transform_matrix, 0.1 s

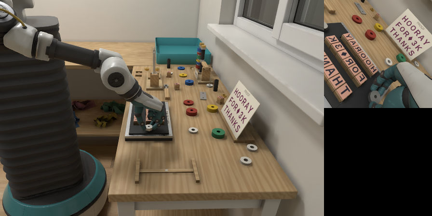R 369 -577 48, -1 0 -100, 100 2 -1, 17, tips 13 29 124, 25 61 125, 6 62 125, -10 43 56, -22 42 51. Base. Camera 137 -1225 473, 35 81 -46, 92 -38 2
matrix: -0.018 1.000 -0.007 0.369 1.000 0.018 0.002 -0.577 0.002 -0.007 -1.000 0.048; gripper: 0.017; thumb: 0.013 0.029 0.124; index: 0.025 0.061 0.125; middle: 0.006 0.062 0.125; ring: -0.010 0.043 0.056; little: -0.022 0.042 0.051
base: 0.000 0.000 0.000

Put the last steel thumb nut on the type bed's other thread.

matrix: 0.230 0.973 -0.005 0.369 0.973 -0.230 -0.005 -0.577 -0.006 -0.004 -1.000 0.048; gripper: 0.002; thumb: 0.016 0.041 0.121; index: 0.024 0.056 0.124; middle: 0.006 0.053 0.121; little: -0.021 0.041 0.051
